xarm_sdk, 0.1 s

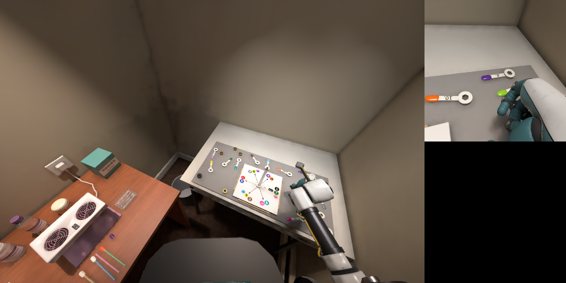R 418 -439 849, 33 20 -92, 44 -90 -4, 21, tips 16 21 107, 17 72 107, 6 43 74, -10 40 66, -21 39 60. Base. Camera 75 -7 1516, 70 -1 -71, -2 -100 0
arm.set_servo_cartesian([418.1, -438.9, 849.2, -177.4, -22.6, 24.9])
arm.set_gripper_position(189)
arm.move_thumb(16.5, 21.5, 106.7)
arm.move_index(16.6, 72.3, 107.5)
arm.move_middle(6.4, 43.3, 74.1)
arm.move_ring(-9.9, 40.3, 65.9)
arm.move_little(-21.1, 39.0, 59.9)
base.move(0.0, 0.0, 0.0)

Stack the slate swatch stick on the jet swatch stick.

arm.set_servo_cartesian([413.1, -465.1, 846.7, -177.8, -22.4, 14.0])
arm.set_gripper_position(190)
arm.move_thumb(15.9, 21.4, 106.7)
arm.move_index(16.5, 72.2, 107.5)
arm.move_middle(6.4, 43.5, 73.8)
arm.move_little(-21.6, 38.7, 60.0)
